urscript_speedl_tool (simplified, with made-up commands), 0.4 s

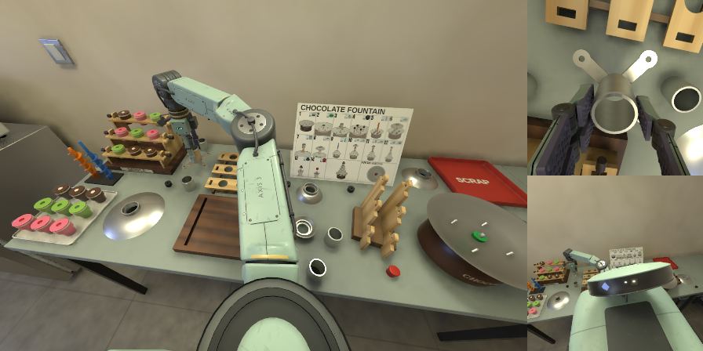R -287 432 577, 0 100 1, 6 1 -100, 43. Base. Camera 550, 0 71 70, 100 0 0

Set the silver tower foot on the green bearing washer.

speedl(in_tool([0.191, 0.068, -0.106, 0.00, 0.00, 0.00]), a=5)
rq_move(180)
set_base([0.000, 0.000, 0.000])
